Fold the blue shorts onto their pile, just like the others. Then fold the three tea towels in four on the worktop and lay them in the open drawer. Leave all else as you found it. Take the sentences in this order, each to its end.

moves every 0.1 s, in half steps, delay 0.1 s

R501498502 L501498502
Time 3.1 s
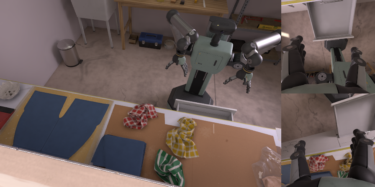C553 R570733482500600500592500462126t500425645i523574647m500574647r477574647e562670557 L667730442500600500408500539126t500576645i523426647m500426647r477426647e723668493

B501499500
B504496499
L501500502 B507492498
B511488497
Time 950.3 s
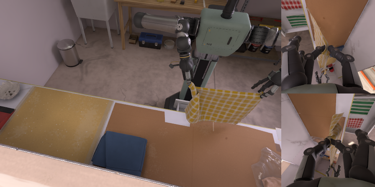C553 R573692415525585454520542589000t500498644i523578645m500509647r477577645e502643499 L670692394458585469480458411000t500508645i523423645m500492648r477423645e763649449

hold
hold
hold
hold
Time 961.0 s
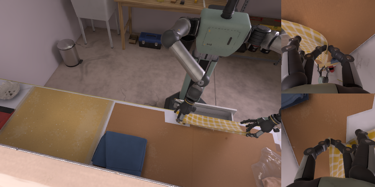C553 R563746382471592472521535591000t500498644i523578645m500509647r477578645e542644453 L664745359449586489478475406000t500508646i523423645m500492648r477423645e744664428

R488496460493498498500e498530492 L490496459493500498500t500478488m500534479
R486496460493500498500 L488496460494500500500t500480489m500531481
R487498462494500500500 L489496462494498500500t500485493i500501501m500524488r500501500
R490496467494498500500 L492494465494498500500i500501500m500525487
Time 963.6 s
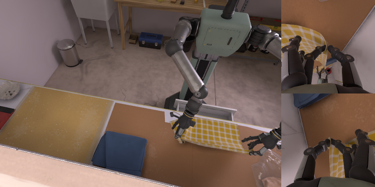C553 R557746356466583456519552583000t500498644i523578645m500509647r477578645e548656447 L659746333449581472480457412000t500508645i523423645m500492648r477423645e730667420

R493510483492502507500 L494506481490500503500
R492510481492502507500 L496508478490500501500
R492510481489504505500 L496508478490500501500
R492510481489504505500 L496508478488498501500
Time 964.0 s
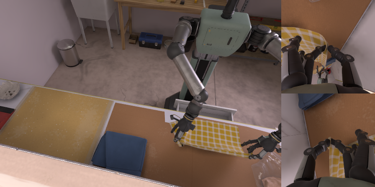C553 R556749352461578452518558580000t500498644i523578645m500509648r477578645e551659446 L657748328447578467481451415000t500508645i523423645m500492648r477423645e728670419

R491512484491502505500 L494508481490498503500
R491510484491502505500 L497506482490500503500
R495508489 L496504487
R496504493497500503500 L498504492494500500500
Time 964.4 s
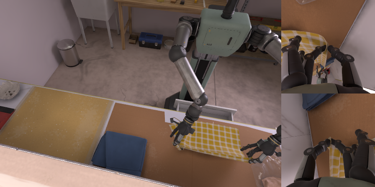C553 R554752347457573447517564575000t500498644i523578645m500509648r477577645e555663444 L656750323446575461482445419000t500508645i523423645m500492648r477423646e726673418

R495500497497500503500
hold
hold
hold
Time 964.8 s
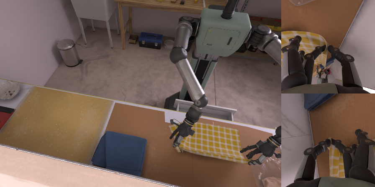C553 R554752345456572446516566574000t500499644i523578645m500510648r477578645e556664444 L656751321446574460481443420000t500508645i523423645m500492648r477423646e726674418

hold
L502496501
hold
R493500504
R488500503
R484500503500502500500
R480502504499502502500
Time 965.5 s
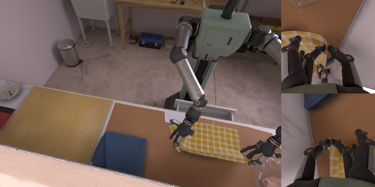C553 R553752345456572446516566574000t500499643i523578645m500510648r477578645e555665444 L656751321446574460481443420000t500508645i523423645m500492648r477423646e726674418

R478504504 L501496502
R476504503501502502500 L502496501500498500500
R476502503499502502500
R482500503499502502500
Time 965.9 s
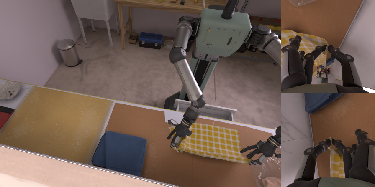C553 R550753345455571446516566573000t500499643i523578645m500510648r477578645e555666444 L656751321446574459482443420000t500507645i523423645m500492648r477423646e726674418

R484500503e498516501
R488500501e496520499
R490500503
hold
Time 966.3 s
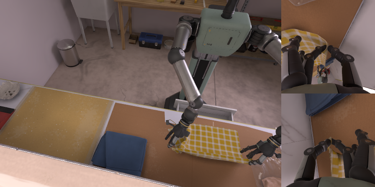C553 R547754345453570446516567573000t500499643i523578645m500510648r477578645e553667444 L656751321446574459482443420000t500507645i523423645m500491648r477423646e726674418

hold
hold
hold
hold
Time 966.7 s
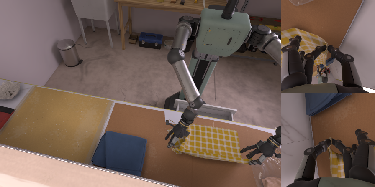C553 R546754345453570446516567573000t500499643i523578645m500510648r477578645e553668445 L656751321446574459482443420000t500507645i523423645m500492648r477423646e726674418

hold
hold
hold
hold
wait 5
